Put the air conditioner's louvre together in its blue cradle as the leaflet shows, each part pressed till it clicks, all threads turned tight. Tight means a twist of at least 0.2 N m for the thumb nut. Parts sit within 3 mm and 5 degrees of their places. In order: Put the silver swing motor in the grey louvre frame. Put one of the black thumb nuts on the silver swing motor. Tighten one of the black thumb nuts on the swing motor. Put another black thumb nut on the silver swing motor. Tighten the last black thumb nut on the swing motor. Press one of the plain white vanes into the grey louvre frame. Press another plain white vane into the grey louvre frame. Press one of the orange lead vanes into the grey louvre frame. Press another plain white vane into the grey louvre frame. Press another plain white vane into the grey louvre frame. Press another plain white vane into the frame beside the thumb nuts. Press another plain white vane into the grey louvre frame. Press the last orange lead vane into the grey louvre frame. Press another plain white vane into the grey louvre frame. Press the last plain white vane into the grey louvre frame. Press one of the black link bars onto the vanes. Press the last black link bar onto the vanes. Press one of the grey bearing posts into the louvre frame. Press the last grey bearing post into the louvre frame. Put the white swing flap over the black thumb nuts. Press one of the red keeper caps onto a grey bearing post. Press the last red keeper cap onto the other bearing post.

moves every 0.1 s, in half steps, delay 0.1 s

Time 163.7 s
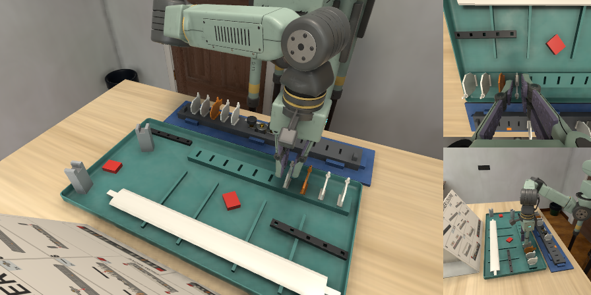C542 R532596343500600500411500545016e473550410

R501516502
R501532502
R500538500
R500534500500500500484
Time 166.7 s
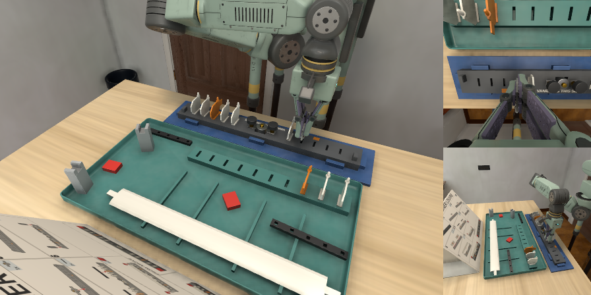C542 R546598375500600500411500545002e469546421

R501508497
R501512497
R500512500
R500510500
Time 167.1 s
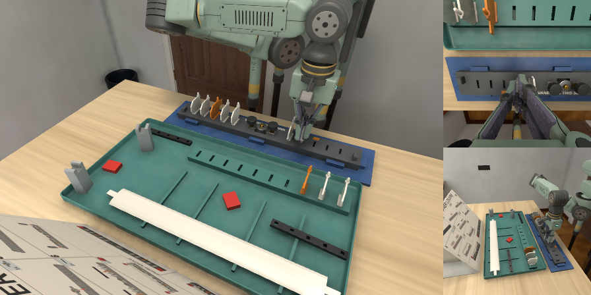C542 R546600375500600500411500545002e469547421

R500512500
R500512500
R500512500
R500512500
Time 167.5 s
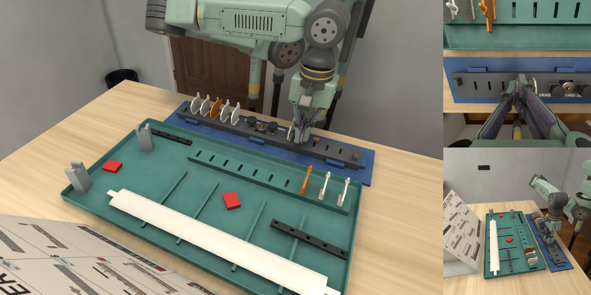C542 R546602375500600500411500545002e469547421

R500512500
R500514500
R500510500
R500506500
R500502500
R500498500
Re498506496
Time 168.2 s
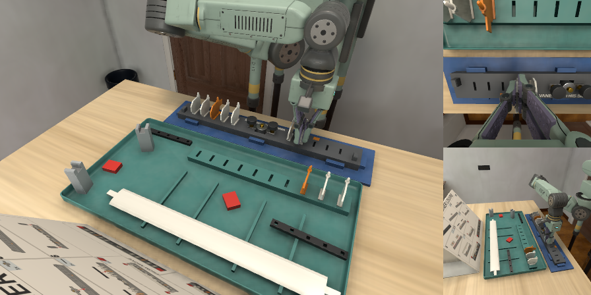C542 R546602375500600500411500545002e469548421

hold
hold
hold
R500498500500500500510
R500498500500500500506
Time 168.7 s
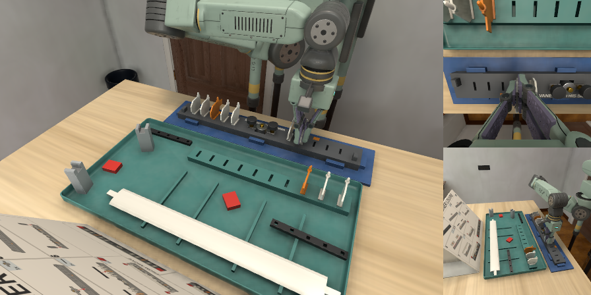C542 R546602375500600500411500545002e468548420

hold
hold
hold
hold
R500478500
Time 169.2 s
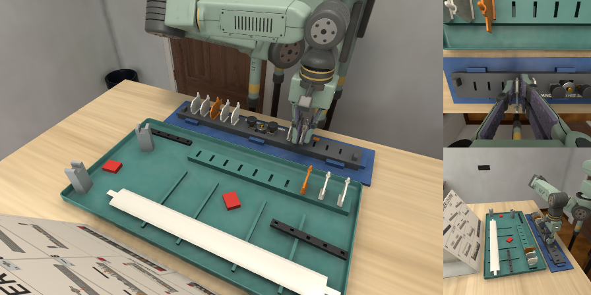C542 R546602375500600500411500546012e468548420

R501456497
R498446488
R494450472
R489464447
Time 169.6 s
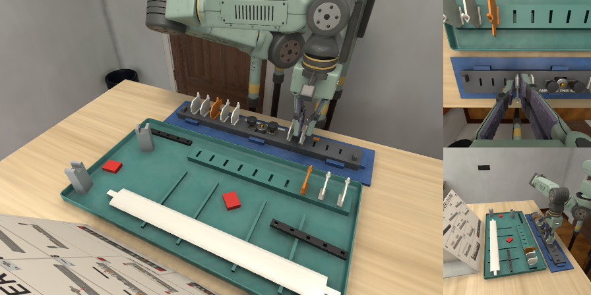C542 R546593373500600500411500546012e470544420

R486476423500500500503
R484488407
R483500400498500501504
R483514405e524518451
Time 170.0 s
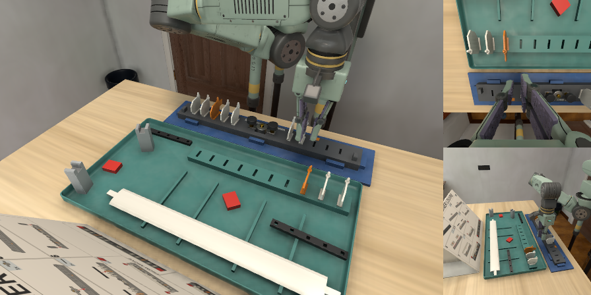C542 R543589359500600500411500545015e474544414

R484522411
R487532434
R491534457498500501500
R497524481
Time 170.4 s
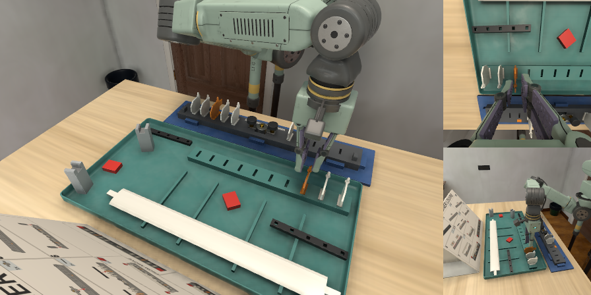C542 R540594341500600501411500545016e478548404

hold
hold
R500500500
hold
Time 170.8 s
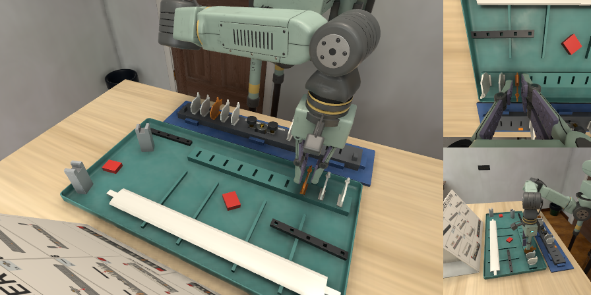C542 R540596339500600500411500545016e479549404

hold
R498516501
R498530501
R497538499
R500536500500500500484
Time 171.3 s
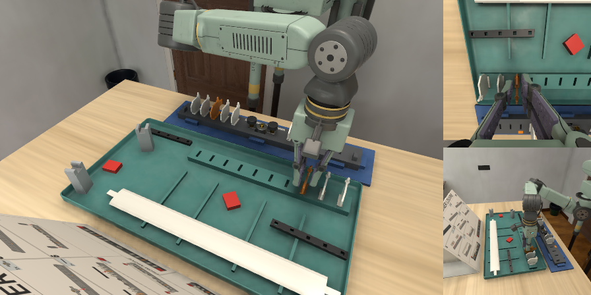C542 R540599339500600500411500545016e478550404

R500526500
R500514500
hold
hold
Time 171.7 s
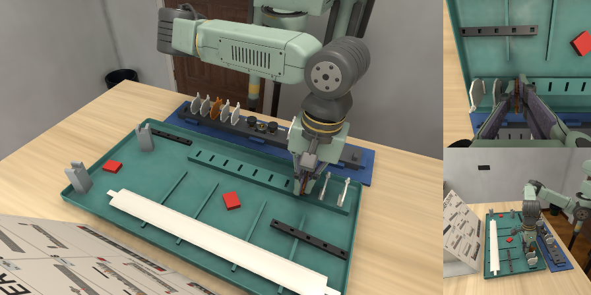C542 R540604339500600500411500545003e477552404

R500486500
R501472502
R506464511
R511468526
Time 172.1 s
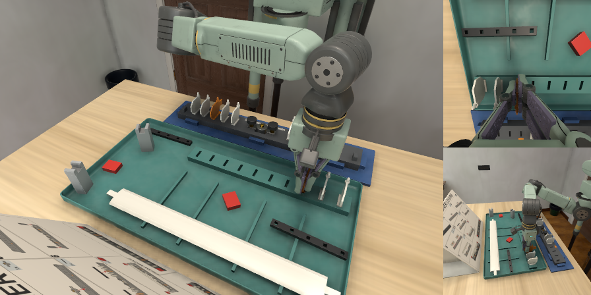C542 R540601339500600500411500545002e478550404

R519474549
R528478569
R535482586
R537488589e487488527
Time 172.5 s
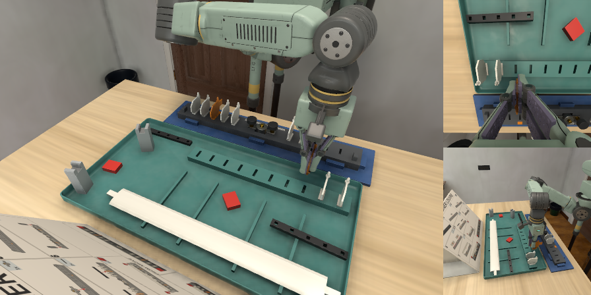C542 R544596348500600499411500545002e476547408

R536496588e489492522
R531502579
R523508560
R516512539e494518497
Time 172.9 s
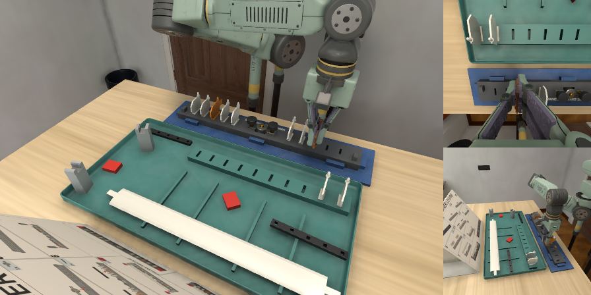C542 R551595368499600499411500545002e474544414

R509514516e491534484
R502516504e493534483
R500510500e497518490
hold
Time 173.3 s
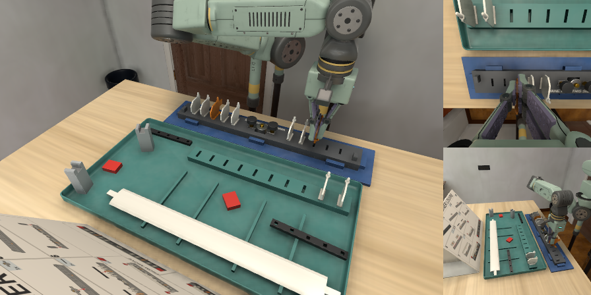C542 R553597371500600500411500545002e473549412

hold
R500500500
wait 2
R500502500
R500506500
R500510500
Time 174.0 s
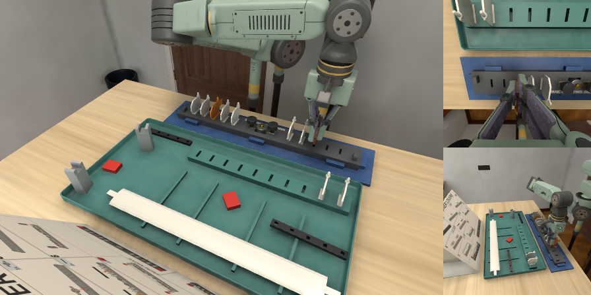C542 R553598371500600500411500545002e473550411

R499512498
R499512498
R500512500
R500512500
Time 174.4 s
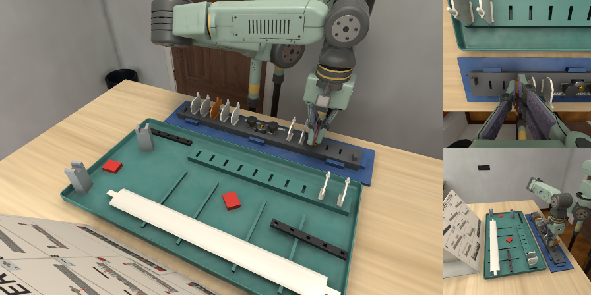C542 R553600371500600500411500545002e472551411

R500512500
R500512500
R500512500
R500514500
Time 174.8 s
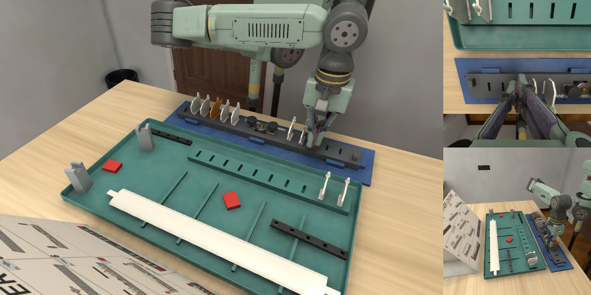C542 R553602371500600500411500545002e472551411

R500510500
R500506500
R500502500
R500498500
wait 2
R500498500500500500510
R500498500500500500506
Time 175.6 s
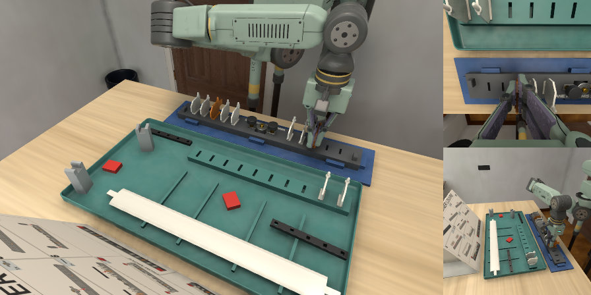C542 R553602371500600500411500545002e472551411

hold
hold
hold
hold
R500478500
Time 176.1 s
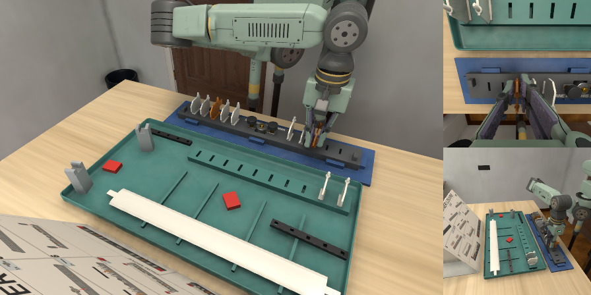C542 R553602371500600500411500545012e472551411

R499458498
R498448488
R496450471
R493462445
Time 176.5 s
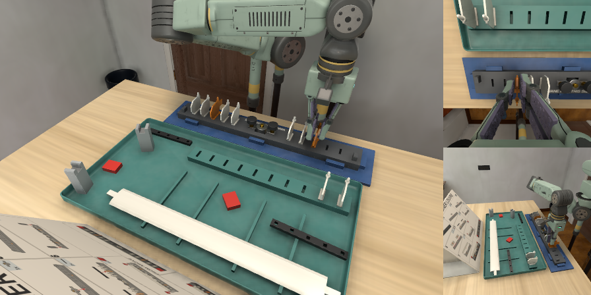C542 R553593370500600500411500546012e474547411

R490474422500500500503e521500468
R487488405e526508459
R486502398500500500503e528512455
R486514403
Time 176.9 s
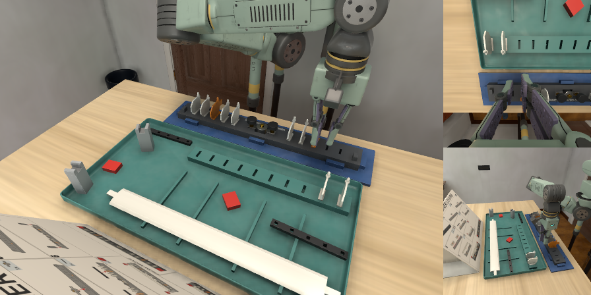C542 R550589353500600500411500546016e480548403

R486522410
R490530435
R493536458
R498524479
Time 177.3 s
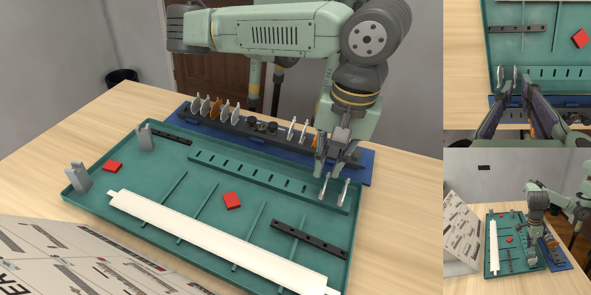C542 R548593338500600501411500546016e483550397

hold
R500500500
hold
hold
